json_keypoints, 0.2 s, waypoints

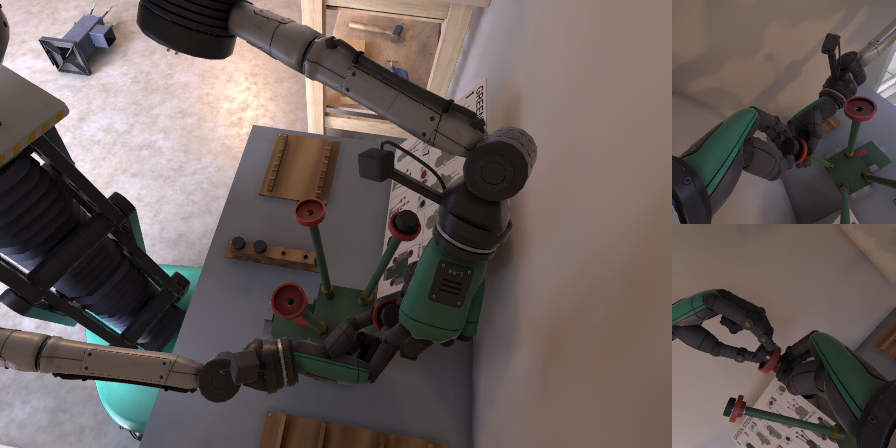R 604 161 346, 13 99 5, 97 -12 -20, 0, tips 16 47 122, 24 52 125, 5 44 120, -10 43 56, -22 42 51. L 619 146 397, -17 6 -98, -33 93 12, 17, tips 14 -32 124, 25 -68 127, 5 -60 124, -10 -43 56, -22 -42 51. Base. Camera 633 -29 883, -26 42 -87, 84 55 2
{"right": {"points": [588.5, 42.0, 339.6, 594.2, 162.1, 347.6, 613.7, 159.7, 343.7], "thumb": [16.1, 46.5, 122.0], "index": [24.2, 51.9, 125.0], "middle": [5.1, 44.5, 119.9], "ring": [-10.0, 43.0, 55.9], "little": [-21.9, 41.9, 50.6]}, "left": {"points": [640.0, 138.2, 514.9, 612.9, 163.0, 399.1, 625.4, 128.2, 394.7], "thumb": [13.5, -31.6, 123.5], "index": [25.2, -68.0, 126.6], "middle": [5.2, -59.6, 124.2], "ring": [-10.0, -42.6, 56.1], "little": [-21.8, -41.7, 51.1]}, "base": [0.0, 0.0, 0.000]}

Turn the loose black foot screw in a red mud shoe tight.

{"right": {"points": [590.2, 32.2, 337.6, 596.7, 152.2, 345.4, 616.1, 149.7, 341.4], "thumb": [21.2, 82.3, 98.1], "index": [17.8, 30.0, 113.4], "middle": [4.1, 34.5, 112.8], "ring": [-10.2, 43.2, 55.8], "little": [-21.5, 41.9, 50.6]}, "left": {"points": [639.2, 136.5, 515.4, 614.6, 154.1, 398.8, 622.0, 133.6, 396.2], "thumb": [17.5, -48.6, 118.5], "index": [22.0, -48.6, 120.6], "middle": [6.2, -55.8, 122.8], "ring": [-10.7, -43.4, 55.3], "little": [-21.0, -40.9, 50.9]}, "base": [-0.1, 0.1, 0.000]}
